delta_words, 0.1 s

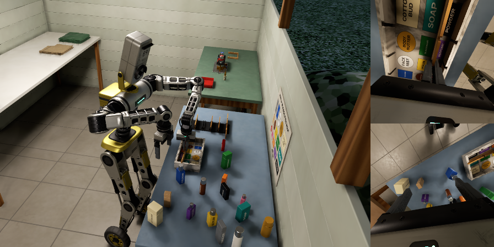R -65 914 1171, 0 100 0, 41 0 91, 110. L 53 1135 1472, 0 100 -1, -99 0 16, 4. Base. Camera 1189, 2 54 84, 100 -5 0

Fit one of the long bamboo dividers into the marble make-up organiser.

R right 0 L down 1 tipaway 0 open 10
